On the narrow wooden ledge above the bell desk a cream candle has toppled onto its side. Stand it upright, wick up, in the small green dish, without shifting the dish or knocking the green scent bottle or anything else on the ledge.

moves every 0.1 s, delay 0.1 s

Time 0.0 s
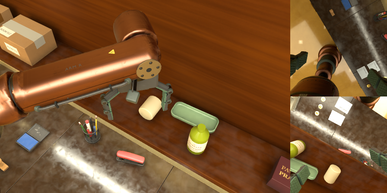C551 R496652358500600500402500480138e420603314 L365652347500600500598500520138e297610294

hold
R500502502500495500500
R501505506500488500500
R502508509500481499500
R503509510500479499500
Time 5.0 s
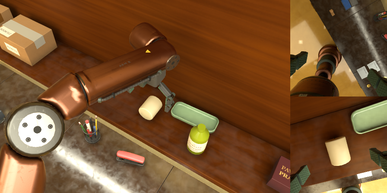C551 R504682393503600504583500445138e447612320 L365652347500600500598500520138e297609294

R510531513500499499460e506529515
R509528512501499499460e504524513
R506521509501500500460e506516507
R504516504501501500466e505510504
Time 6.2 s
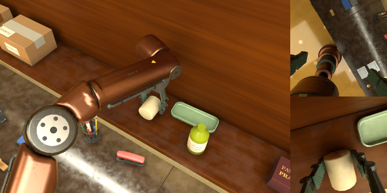C551 R508695398503600505584500445061e450623325 L365652347500600500598500520138e297610294

hold
hold
hold
hold
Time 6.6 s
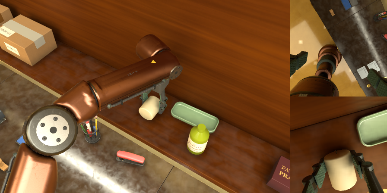C551 R508695398503600505584500445058e450623325 L365652348500600500598500520138e297610294

hold
R500491500500501498500
R500483500501502495500
R500480500502504491500
R500484498502506487500
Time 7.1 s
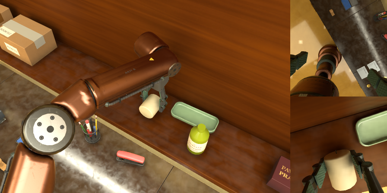C551 R509692399507600506583498444058e449622325 L365652348500600500598500520138e297610294

R501488498502508483500
R502491499503509480500
R502493500503509480500
R503493499503509480500
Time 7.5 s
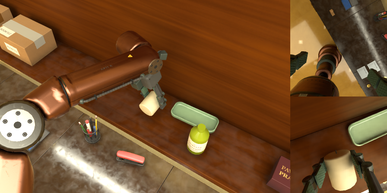C551 R509688398528596508575484436058e435619325 L365652347500600500598500520138e297610294

R503493498503509480500
R503493498503509480500
R502492499503510480500
R502492499503510480500
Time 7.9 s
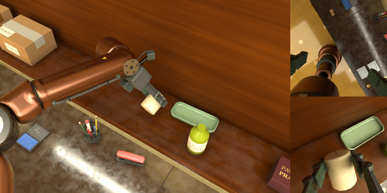C551 R511686398551585507561470427058e419623326 L365652347500600500598500520138e297610294

R502493499503509480500
R502494498503509480500
R503493498504508481500
R504494498505508482500
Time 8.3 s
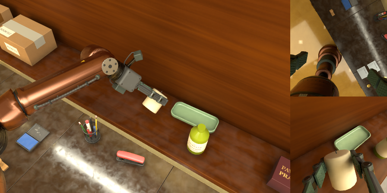C551 R512684398571570504543460419058e406634328 L365652348500600500598500520138e297610294

R507494497506506482500
R509496496507504483500e483528501
R512496495508502484500
R514496494510500485500
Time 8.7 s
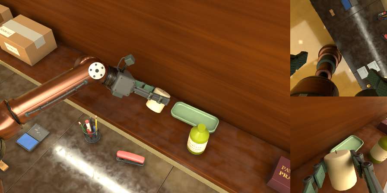C551 R514682397585552503528460413058e399646328 L365652348500600500598500520138e297610294

R517497493511498487500
R520499492512497488500
R522499492514495489500
R524501491515493489500
